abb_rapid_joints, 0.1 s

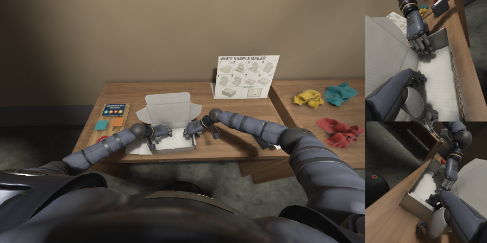R joints 56 23 -92 76 99 -46 -66, 450 -8 32, 0 1 -100, -23 97 1, 35, tips 16 23 124, 23 72 125, 4 73 124, -12 73 122, -28 76 110. L joints 9 44 -43 103 45 -43 -10, 419 170 16, 0 0 -100, -67 74 0, 76, tips 15 -1 124, 21 -94 125, 4 -90 124, -12 -92 121, -27 -93 108. Torso joints 823. Base. Head 8 57. Camera 114 8 721, 54 8 -84, 14 -99 0
T_ROB_R: MoveAbsJ [56.2,23.5,-92.3,75.5,99.1,-46.3,-66.0], vmax, fine, tool0;
T_ROB_R: g_MoveTo 34.8;
T_ROB_R: Set_thumb [16.2,23.0,123.5];
T_ROB_R: Set_index [22.5,72.3,125.4];
T_ROB_R: Set_middle [4.3,73.3,124.3];
T_ROB_R: Set_ring [-12.0,72.7,121.6];
T_ROB_R: Set_little [-27.8,75.8,109.8];
T_ROB_L: MoveAbsJ [9.2,44.0,-43.2,103.1,44.6,-42.9,-10.4], vmax, fine, tool0;
T_ROB_L: g_MoveTo 76.4;
T_ROB_L: Set_thumb [14.5,-0.6,124.4];
T_ROB_L: Set_index [21.0,-93.9,125.3];
T_ROB_L: Set_middle [4.2,-90.2,124.1];
T_ROB_L: Set_ring [-12.1,-91.7,121.2];
T_ROB_L: Set_little [-27.2,-92.5,108.0];
Set_torso [822.7];
Set_base [0.0,0.0,0.0];
Set_head [8.1,57.3];

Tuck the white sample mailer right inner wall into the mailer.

T_ROB_R: MoveAbsJ [59.1,25.0,-92.3,79.3,99.3,-47.8,-62.9], vmax, fine, tool0;
T_ROB_R: g_MoveTo 44.4;
T_ROB_R: Set_thumb [15.8,16.8,123.9];
T_ROB_R: Set_index [21.5,76.3,125.4];
T_ROB_R: Set_middle [4.3,75.9,124.6];
T_ROB_R: Set_ring [-12.0,76.3,121.1];
T_ROB_R: Set_little [-27.8,78.6,109.6];
T_ROB_L: MoveAbsJ [9.2,43.2,-44.1,100.5,44.7,-42.5,-11.5], vmax, fine, tool0;
T_ROB_L: g_MoveTo 62.0;
T_ROB_L: Set_thumb [15.5,-15.6,124.3];
T_ROB_L: Set_index [21.1,-87.5,125.9];
T_ROB_L: Set_middle [4.1,-87.8,125.0];
T_ROB_L: Set_ring [-12.1,-91.6,121.2];
T_ROB_L: Set_little [-27.4,-92.1,108.3];
Set_torso [821.5];
